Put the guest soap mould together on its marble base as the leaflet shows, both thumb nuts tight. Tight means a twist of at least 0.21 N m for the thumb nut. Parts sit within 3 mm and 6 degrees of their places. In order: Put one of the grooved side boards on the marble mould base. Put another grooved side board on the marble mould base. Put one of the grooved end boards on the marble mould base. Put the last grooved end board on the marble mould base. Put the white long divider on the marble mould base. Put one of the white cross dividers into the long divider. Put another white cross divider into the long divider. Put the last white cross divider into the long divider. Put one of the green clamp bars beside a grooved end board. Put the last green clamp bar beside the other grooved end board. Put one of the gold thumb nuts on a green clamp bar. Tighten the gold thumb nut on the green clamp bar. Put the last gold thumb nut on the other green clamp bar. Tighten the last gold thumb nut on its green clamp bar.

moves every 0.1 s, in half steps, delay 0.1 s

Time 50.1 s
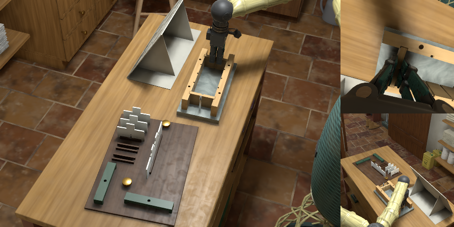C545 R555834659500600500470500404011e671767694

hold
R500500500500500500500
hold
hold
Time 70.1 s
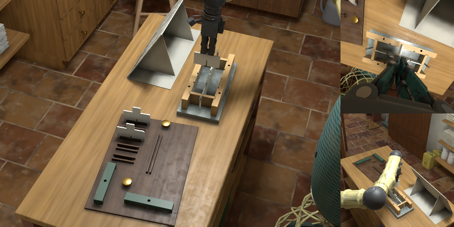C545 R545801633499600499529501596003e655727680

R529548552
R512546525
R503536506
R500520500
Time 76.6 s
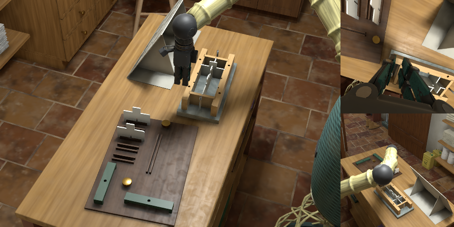C545 R516812601501600500525500597018e618720662

R384508445499496502500
R383516451
R388522456501498503500
R404534467501496503500
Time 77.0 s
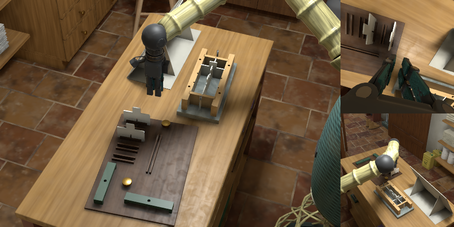C545 R488815587501600500523500597018e590724643

R426542476
R456542490
R480534499
R495518502
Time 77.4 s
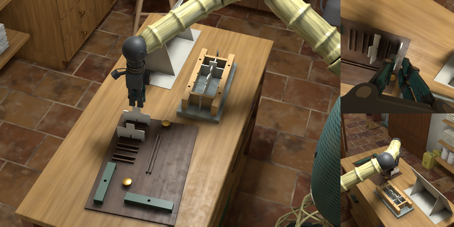C545 R478822583501600500522500598018e581730637

hold
R500500500
hold
hold
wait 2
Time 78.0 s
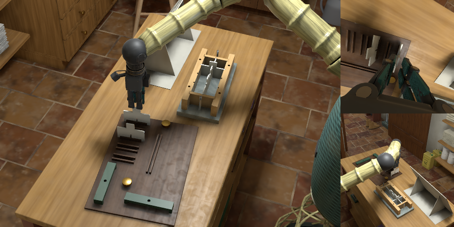C545 R478824583500600500522500598018e580731637

R501500503
hold
hold
hold
R499512497
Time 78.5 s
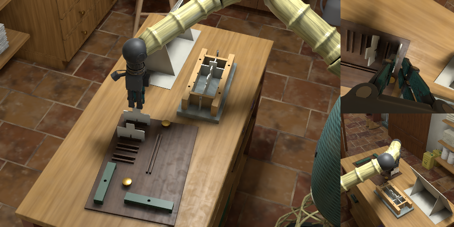C545 R478824584500600500522500598018e580731637

R499524497
R499532497
R500530500
R500526500
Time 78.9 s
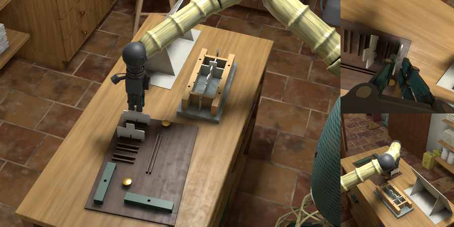C545 R478829584500600500522500598018e579733637

R500520500
hold
hold
hold
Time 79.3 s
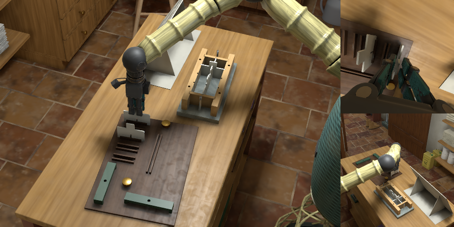C545 R477833584500600500522500598018e578735637

hold
R500500500500500500482
hold
hold
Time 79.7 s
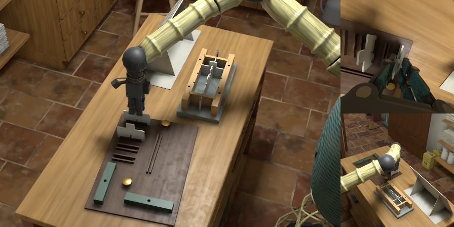C545 R478833584500600500522500598014e578735637

hold
hold
hold
R501474498
R501444498
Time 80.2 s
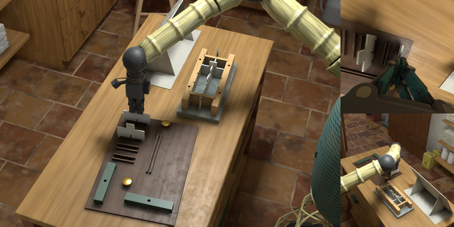C545 R478833584500600500522500598003e578735637

R501408498
R505388503
R531388514500502500500
R564408530
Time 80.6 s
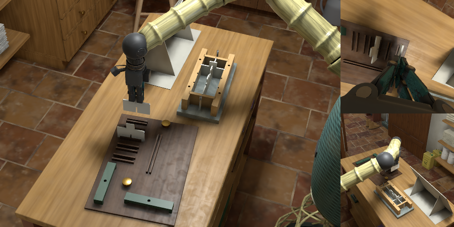C545 R478815584499600500522500598003e583727637

R594438546498502499500
R608466553499504497500
R613484561
R614492563501504498500
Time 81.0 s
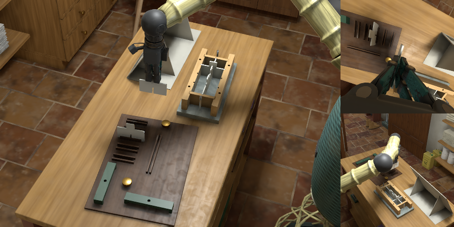C545 R496800593499600500524500597003e601718649

R615498569
R613502572499504497500
R608504574
R604508576499504497500
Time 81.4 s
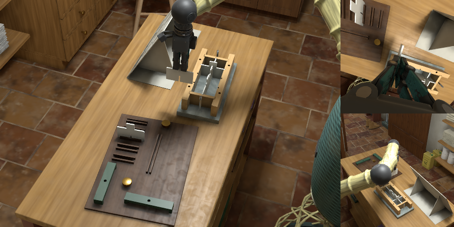C545 R520799608498600500526501596003e625717665

R601514582501504498500e612540562
R595520581e604550556
R573536567502502496500
R547550543
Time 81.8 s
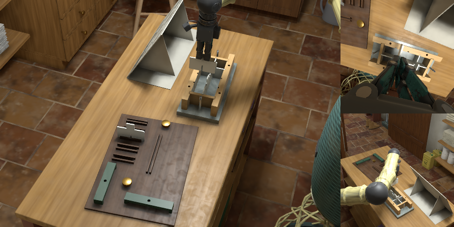C545 R541802626498600500529501596003e649725678

R523548521
R508538506
R500520500
hold
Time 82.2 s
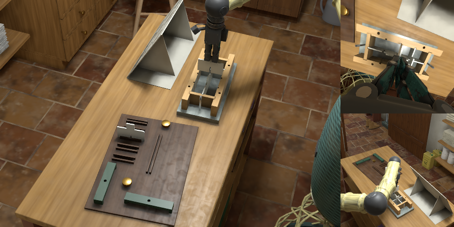C545 R547811632500600500529500596003e655731682

R501500498
hold
hold
hold
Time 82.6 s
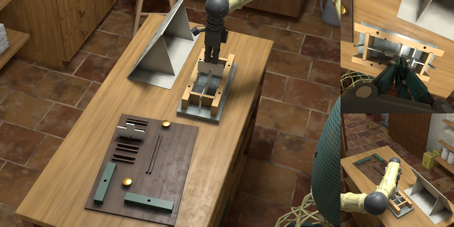C545 R547812632500600500529500596003e655731682

R499500497
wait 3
R500502500
R500506500497502501500
R500510500
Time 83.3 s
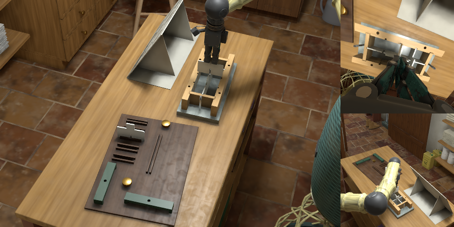C545 R547812632500600500529500596003e654731682

R500510500
R501510498
R501510498
R501510498
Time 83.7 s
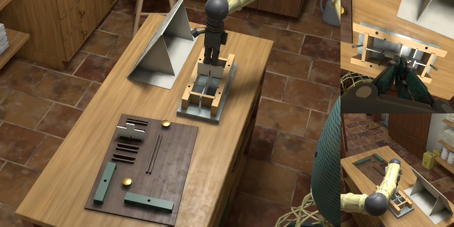C545 R547815632500600499530501595003e654733683

R499510497
R499510497
R500510500
R500510500
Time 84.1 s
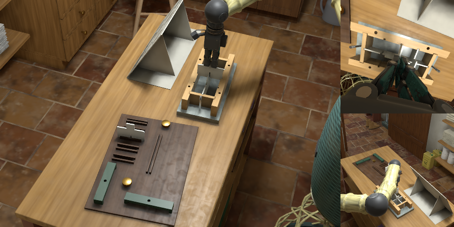C545 R547817632500600499530501595003e654733683

R501510498
R501512498
R501512498
R500510500
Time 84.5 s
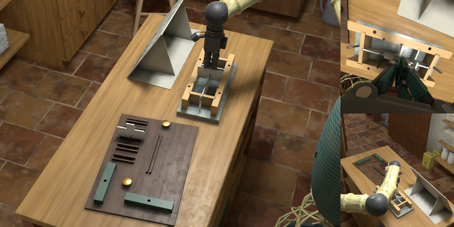C545 R547820632500600499530501595003e653734683

R500510500
R498510499
R499512497
R501510498
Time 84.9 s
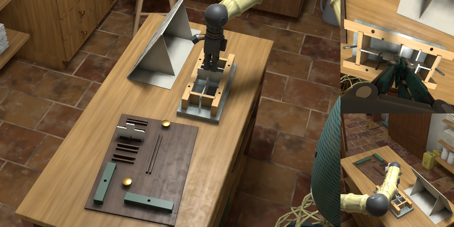C545 R547822632500600499530501595003e653735684

R501510498
R500510500
R500510500
R498510499
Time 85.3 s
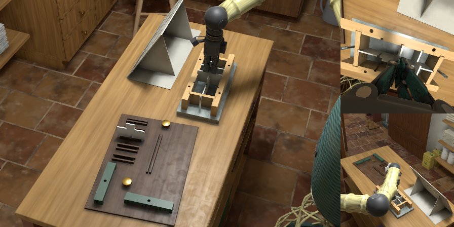C545 R547825632500600499530501595003e652735684

R499510497
R501510498
R501510498
R500510500
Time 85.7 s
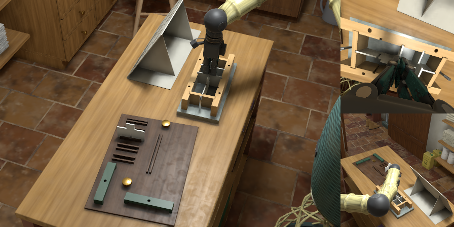C545 R547827632500600499530501595003e651736684

R500512500
R500510500
R501510498
hold
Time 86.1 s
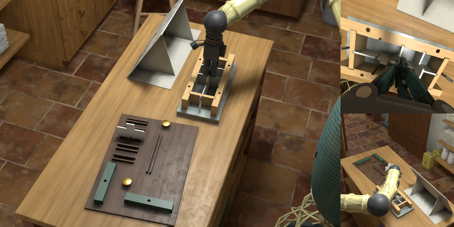C545 R547828632500600499530501595003e651736684

R500500500
hold
hold
hold
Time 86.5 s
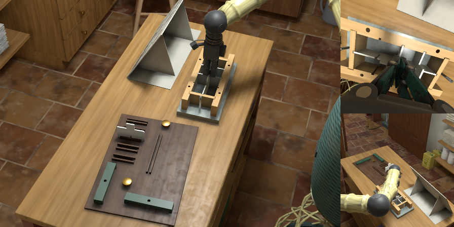C545 R547828632500600499530501595003e651736684

hold
hold
R501500498500500500510
R499500497500500500507
hold
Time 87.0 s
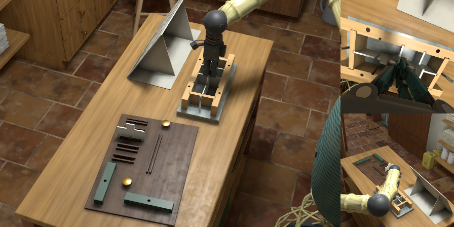C545 R547828632500600499530501595014e651736684

hold
R500500500
hold
hold
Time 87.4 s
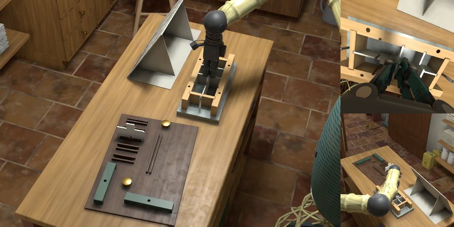C545 R547829632500600499530501595013e651736684

hold
R501472498
R497446494
R478432470500498500500
R454434441500498500505
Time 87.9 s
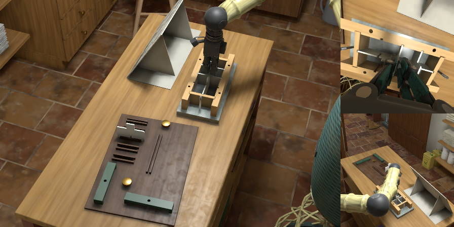C545 R547823632499600499530501595013e652734683

R433452418501498498500
R420474407500498500500
R413490404500496500500
R408496405500496500500e384478438
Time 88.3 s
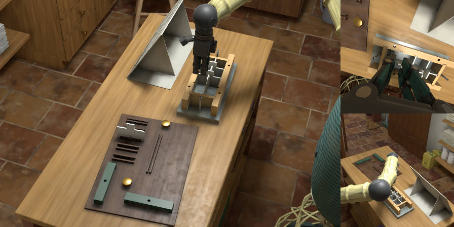C545 R532812613500600499528501596018e630722670

R406498409
R403500409499498502500
R402500411499496502500
R400500415
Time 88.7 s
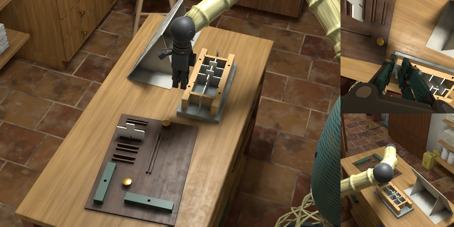C545 R515812596501600500527500596018e612719659

R397502417499498502500
R397508422501496503500
R398516425
R399524430501498503500
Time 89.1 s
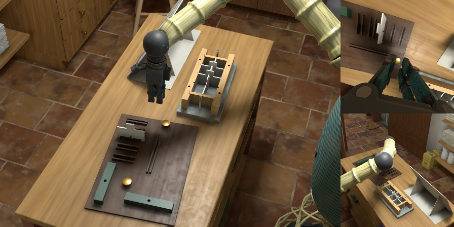C545 R493813577501600500524500597018e590721641

R415534443499498502500
R434542458499498502500
R460542476
R482536491
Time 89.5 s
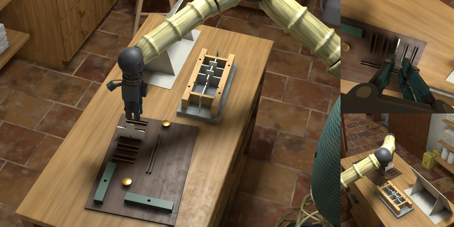C545 R474820563501600500522500598018e572731624

R496520500
hold
hold
hold
